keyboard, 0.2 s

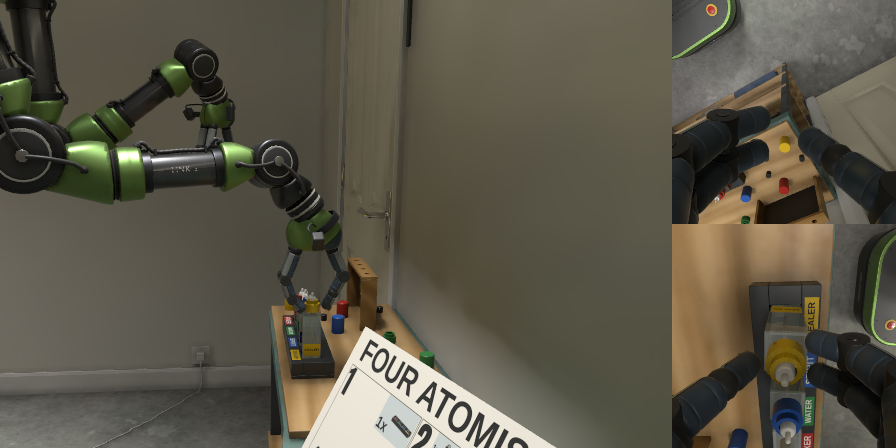R -30 294 996, 1 100 0, -98 1 -21, 28, tips 0 -23 146, 12 22 147, -12 22 146. L -261 110 1406, 0 100 0, 44 0 90, 17, tips 0 18 145, 12 -17 147, -12 -16 146. Base. Camera 1251, 0 16 99, 100 -3 0

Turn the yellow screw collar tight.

R> a1 x1
